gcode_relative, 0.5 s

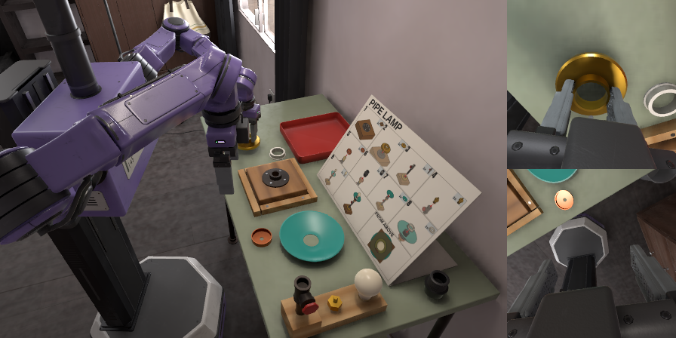R 388 -170 1070, 0 0 -100, 0 -100 0, 94. L 376 319 809, 0 0 -100, 95 -31 0, 44. Base. Camera 491 -720 1545, -7 76 -65, 100 5 -5

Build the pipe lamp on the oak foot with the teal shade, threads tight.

T2 G91 G1 X66.4 Y-105.7 Z47.6 A0.3 B-0.4 C3.8 S33.8
